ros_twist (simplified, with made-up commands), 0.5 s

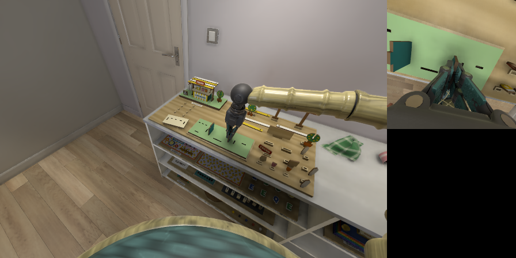R 683 -100 85, 0 1 -100, -41 -91 -1, 5. Base. Head 9 44. Camera 131 12 629, 71 11 -69, 15 -99 0

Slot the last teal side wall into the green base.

twist: {linear: {x: 0.000, y: -0.001, z: -0.038}, angular: {x: 0.00, y: 0.00, z: 0.00}}
gripper: {position: 0.000}
cmd_vel: {linear: {x: 0.000, y: 0.000}, angular: {z: 0.000}}
head: {pan: 0.00, tilt: 0.00}
